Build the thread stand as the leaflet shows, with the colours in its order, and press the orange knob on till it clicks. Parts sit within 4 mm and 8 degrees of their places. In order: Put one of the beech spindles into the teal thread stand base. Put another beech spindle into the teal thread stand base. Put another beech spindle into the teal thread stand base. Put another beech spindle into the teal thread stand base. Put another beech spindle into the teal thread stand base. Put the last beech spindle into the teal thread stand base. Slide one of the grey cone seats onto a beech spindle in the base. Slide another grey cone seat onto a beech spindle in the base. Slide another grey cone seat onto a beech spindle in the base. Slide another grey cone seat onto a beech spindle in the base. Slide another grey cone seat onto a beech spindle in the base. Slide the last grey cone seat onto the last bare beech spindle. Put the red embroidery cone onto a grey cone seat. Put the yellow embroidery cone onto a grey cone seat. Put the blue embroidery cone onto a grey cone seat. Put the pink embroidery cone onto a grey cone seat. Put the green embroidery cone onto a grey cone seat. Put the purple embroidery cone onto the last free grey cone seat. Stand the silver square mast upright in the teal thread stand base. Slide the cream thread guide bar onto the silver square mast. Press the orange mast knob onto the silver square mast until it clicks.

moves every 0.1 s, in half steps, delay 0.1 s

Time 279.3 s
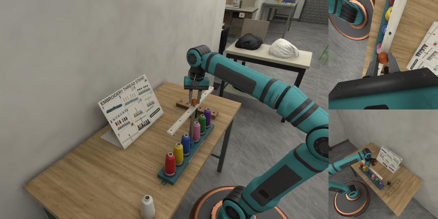C534 R543640469500600500400500502027

R502512498
R502510498
R502510500
R502510500
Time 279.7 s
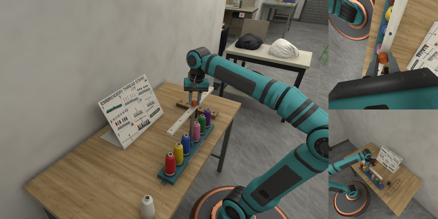C534 R543642469500600500400500502027

R502512500
R502512498
R502512498
R502498500
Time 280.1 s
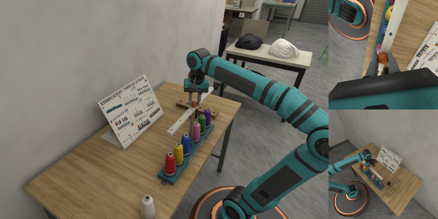C534 R543643469500600500400500502027

hold
hold
hold
hold
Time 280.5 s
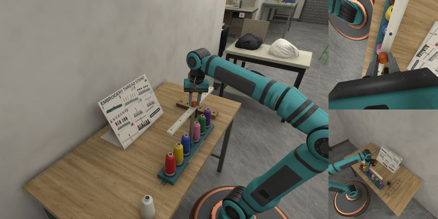C534 R543643469500600500400500502027

hold
R502498498500500500515
hold
R502498500
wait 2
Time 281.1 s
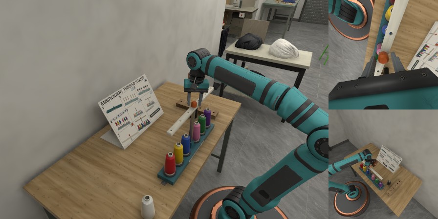C534 R543643469500600500400500502042

hold
R502482498
R504464498502498500510
R508436496506490500500
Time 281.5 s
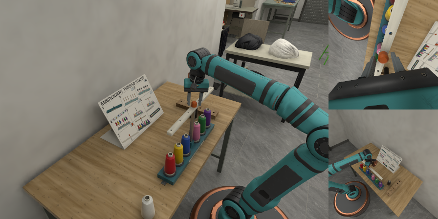C534 R543642469500600500400500502045

R516418490514480500535
R530418478520472502500
R545432463524466503537
R555454454526462504500
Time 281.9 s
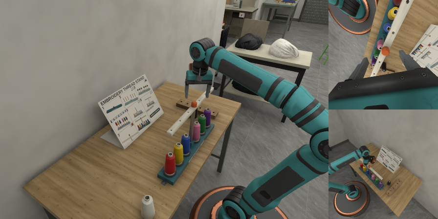C534 R546630467499600508400500491097

R558472451526460505500
R558482449525464507500
R553488451521468507500
R546492458517476507500
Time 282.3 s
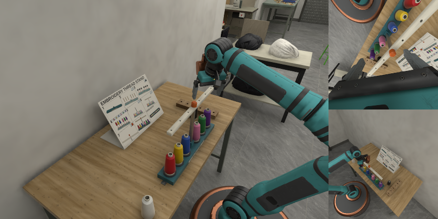C534 R556625459493597522405500468110

R538496465513480505500
R527500476507488503500
R517500486
R507502494
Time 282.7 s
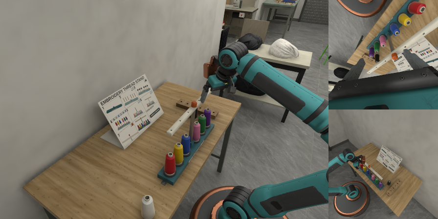C534 R562624453487595529409500458110

hold
R500500500500500500500
hold
hold
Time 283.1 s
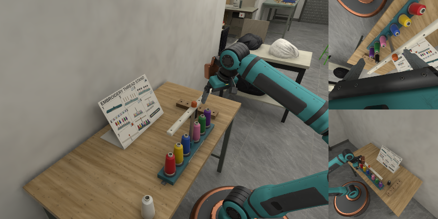C534 R563624452487595528409500458110

hold
R499500502
hold
hold
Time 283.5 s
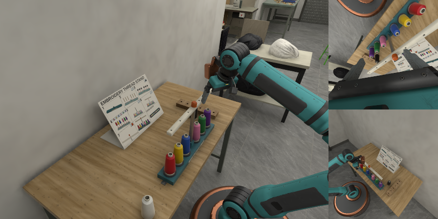C534 R563624452487595529409500458110

hold
hold
hold
hold
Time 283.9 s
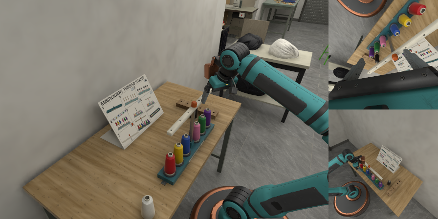C534 R563624452487595529409500458110

done
